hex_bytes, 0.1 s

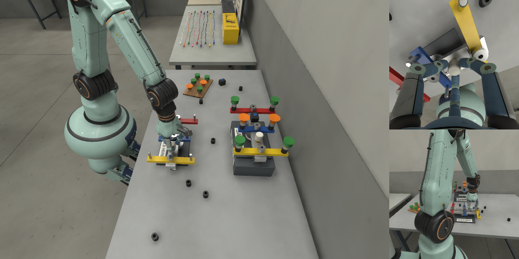R -111 619 506, 0 100 0, -89 0 -45, 27, tips 0 -22 146, 20 7 146, -16 13 146. Base. Camera 723, -2 73 69, 100 3 0

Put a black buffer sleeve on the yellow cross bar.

80E7FB74E80781C7C5CF48008008007F58108007FC7F3800800800800
